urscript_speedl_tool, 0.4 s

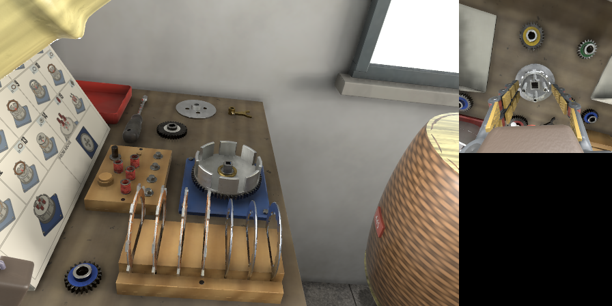R -200 387 130, 0 100 0, -34 0 94, 75. Base. Camera 1256, 6 55 84, 99 -12 0

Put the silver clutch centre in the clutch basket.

speedl(in_tool([-0.001, -0.002, 0.001, 0.00, 0.00, 0.00]), a=5)
rq_move(167)
set_base([0.000, 0.000, 0.000])
